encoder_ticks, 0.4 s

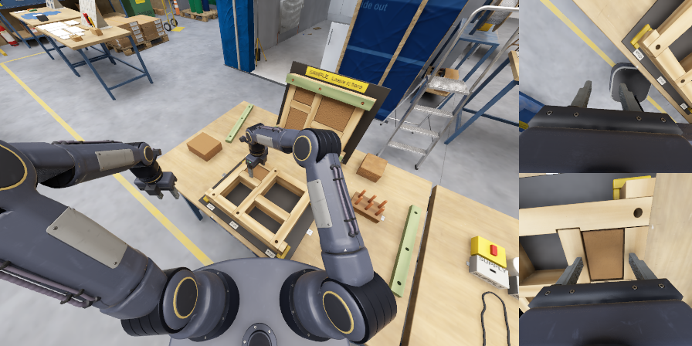R joints -20 71 2 57 -23 62 -20, 593 12 88, 0 0 -100, 80 -60 0, 86. L joints 4 15 -15 112 -20 48 -6, 383 342 192, 0 -1 -100, 0 -100 1, 51. Torso joints 587. Base. Head 0 53. Camera 48 1 773, 61 0 -80, 0 -100 0
1825,2851,2068,2696,1783,2750,1819,86,2093,2218,1875,3326,1821,2597,1980,51,587,0,0,2048,2048,2647

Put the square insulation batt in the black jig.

1841,2762,2064,2750,1797,2756,1837,110,2093,2217,1875,3326,1821,2597,1981,51,587,0,0,2048,2048,2647
